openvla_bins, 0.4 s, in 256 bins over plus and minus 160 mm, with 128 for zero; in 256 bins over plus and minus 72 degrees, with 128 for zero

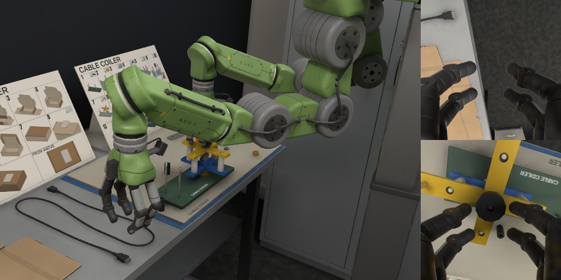R -31 -8 1475, -6 91 41, -26 38 -89, 43, tips 18 -30 146, 18 29 146, -18 28 146, -18 -29 146. L -153 148 953, -7 91 41, 76 32 -56, 35, tips 18 25 147, 18 -25 147, -18 -25 147, -18 25 147. Base. Camera 737, 7 -91 -41

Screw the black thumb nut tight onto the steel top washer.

130 133 118 134 51 94 86 128 128 128 128 128 128 128 129 128 128 128 128 128 128 128 128 128 128 71 128 128 128 128 128 128 128 128 128 128 128 128 128 128 128
